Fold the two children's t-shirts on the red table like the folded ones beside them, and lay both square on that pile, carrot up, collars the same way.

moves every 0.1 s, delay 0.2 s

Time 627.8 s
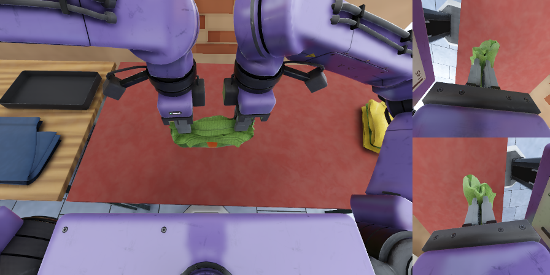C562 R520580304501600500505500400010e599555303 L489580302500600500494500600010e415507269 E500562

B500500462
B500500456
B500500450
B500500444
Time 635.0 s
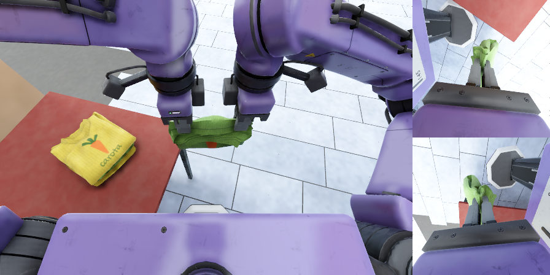C562 R520580304500600500505500400010e598555304 L489580302500600500495500600010e414507268 E500562

B525502587
B525502587
B525502586
B524502585
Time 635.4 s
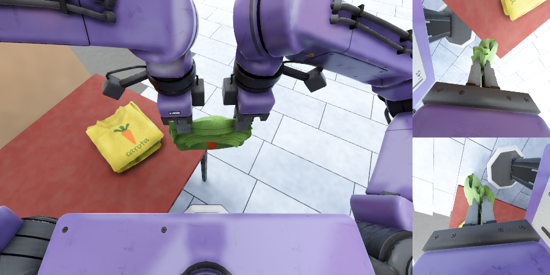C562 R520580304500600500505500400010e595555308 L489580302500600500494500600010e412507266 E500562

B524502582
B523502578
B521502574
L500499500500498501500 B520502569
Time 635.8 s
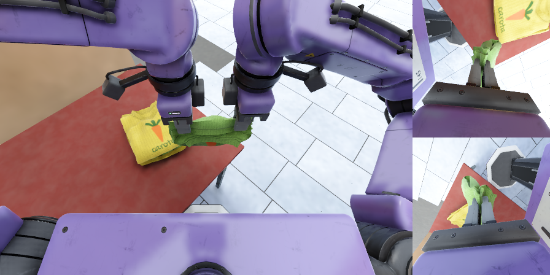C562 R520580304500600500505500400010e596555307 L489580302500600500494500600010e413507267 E500562

B518502564
B517501557
B515501551
B513501544
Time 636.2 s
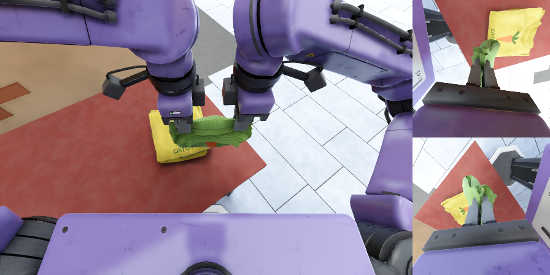C562 R520580304500600500505500400010e598555304 L489580302500600500494500600010e415507268 E500562

L500500499500500500500 B510501537
R501499499 L500500499 B508501528
B505501520
B503501511
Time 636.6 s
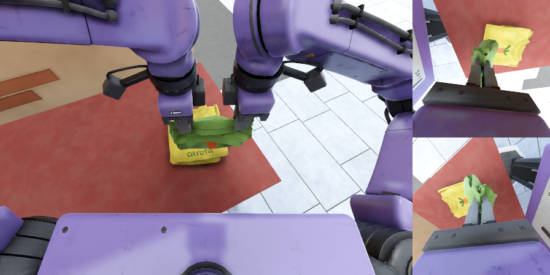C562 R520580304500600500505500400010e598555303 L489580302500600500493500600010e415507267 E500562

R502500499
L501499499
hold
hold
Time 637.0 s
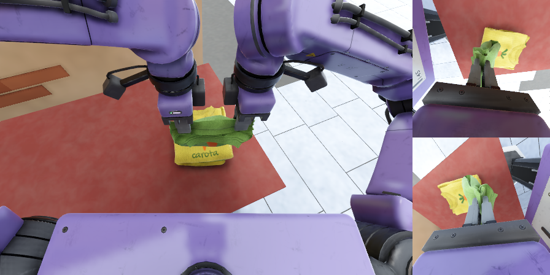C562 R520580304500600500505500400010e598555303 L489580302500600500494500600010e415507268 E500562

L500500500
hold
hold
hold
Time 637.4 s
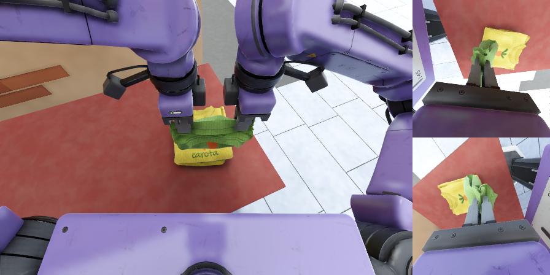C562 R520580304500600500505500400010e599555303 L489580302500600500494500600010e415507268 E500562

B500500500
hold
hold
hold
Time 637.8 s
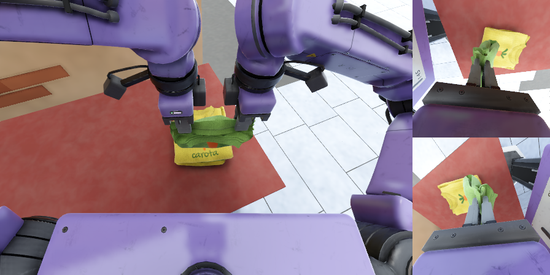C562 R520580304500600500505500400010e598555303 L489580302500600500494500600010e415507268 E500562

hold
hold
hold
hold
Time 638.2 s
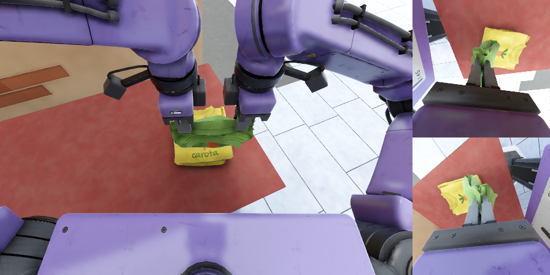C562 R520580304500600500505500400010e598555303 L489580302500600500494500600010e415507268 E500562

hold
hold
hold
hold
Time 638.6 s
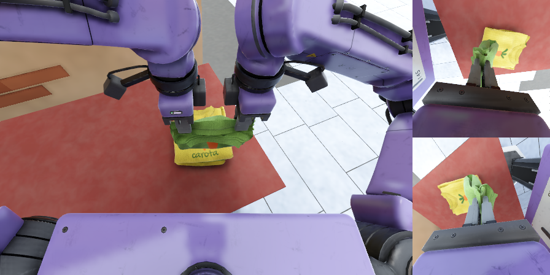C562 R520580304500600500505500400010e598555303 L489580302500600500494500600010e415507268 E500562

hold
hold
hold
hold
